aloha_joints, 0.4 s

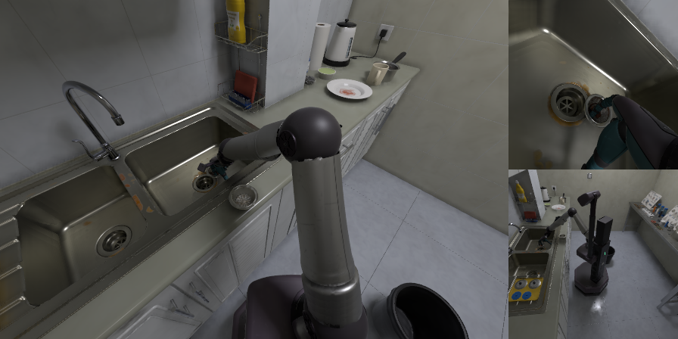R joints -20 39 15 91 -12 19 0, 541 322 700, -7 -6 -100, 76 64 -9, 96, tips 8 -27 116, 22 79 125, 4 123 122, -9 33 67, -19 34 62. Torso joints 451. Base. Head 2 48. Camera 21 158 1334, 67 2 -74, 4 -100 0
[-0.345, 0.684, 0.270, 1.595, -0.214, 0.338, -0.007, 1.00, 0.008, -0.027, 0.116, 0.022, 0.079, 0.125, 0.004, 0.123, 0.122, -0.009, 0.033, 0.067, -0.019, 0.034, 0.062, 0.451, 0.000, 0.000, 0.000, 0.036, 0.839]

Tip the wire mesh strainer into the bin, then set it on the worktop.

[-0.347, 0.676, 0.272, 1.587, -0.212, 0.354, -0.006, 0.76, 0.015, -0.001, 0.125, 0.024, 0.080, 0.125, 0.006, 0.094, 0.126, -0.010, 0.040, 0.066, -0.021, 0.039, 0.060, 0.451, 0.000, 0.000, 0.000, 0.035, 0.839]
